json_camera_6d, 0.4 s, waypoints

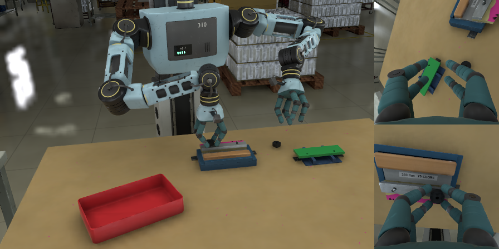R 76 53 1241, 4 91 42, -97 14 -19, 16, tips 19 -16 131, 19 16 131, -19 16 131, -19 -16 131. L 342 -19 1243, -6 97 -24, -47 18 86, 33, tips 19 24 131, 19 -24 131, -19 -24 131, -19 24 131. Base. Camera 1412, -5 -91 -42
{"right": {"position": [0.076, 0.053, 1.241], "rotation": [0.228, 0.400, -0.888, -0.973, 0.135, -0.189], "gripper": 0.016, "thumb": [0.019, -0.016, 0.131], "index": [0.019, 0.016, 0.131], "middle": [-0.019, 0.016, 0.131], "ring": [-0.019, -0.016, 0.131]}, "left": {"position": [0.342, -0.019, 1.243], "rotation": [-0.881, -0.166, -0.443, -0.469, 0.179, 0.865], "gripper": 0.033, "thumb": [0.019, 0.024, 0.131], "index": [0.019, -0.024, 0.131], "middle": [-0.019, -0.024, 0.131], "ring": [-0.019, 0.024, 0.131]}, "base": [0.000, 0.000, 0.000]}

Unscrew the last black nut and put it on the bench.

{"right": {"position": [0.076, 0.054, 1.241], "rotation": [0.227, 0.401, -0.888, -0.973, 0.134, -0.188], "gripper": 0.006, "thumb": [0.019, -0.010, 0.131], "index": [0.019, 0.012, 0.131], "middle": [-0.019, 0.011, 0.131], "ring": [-0.019, -0.010, 0.131]}, "left": {"position": [0.342, -0.019, 1.243], "rotation": [-0.881, -0.166, -0.443, -0.469, 0.179, 0.865], "gripper": 0.032, "thumb": [0.019, 0.024, 0.131], "index": [0.019, -0.024, 0.131], "middle": [-0.019, -0.025, 0.131], "ring": [-0.019, 0.024, 0.131]}, "base": [0.001, 0.000, 0.000]}
